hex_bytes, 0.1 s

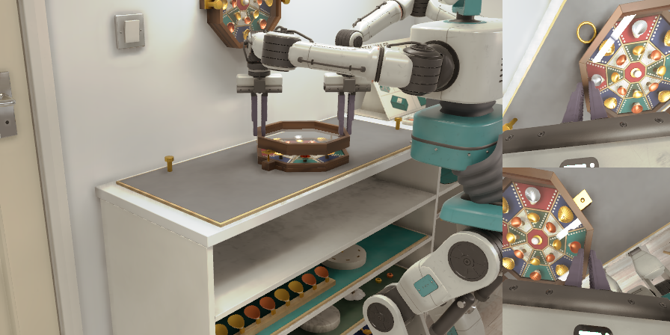R 272 457 1683, 0 100 0, 100 0 2, 12. L 20 458 1680, 0 100 0, 100 0 1, 12. Base. Camera 550, 0 32 95, 100 1 0

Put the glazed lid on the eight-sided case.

802800825800800800FF3801800818800800800FF3800800800
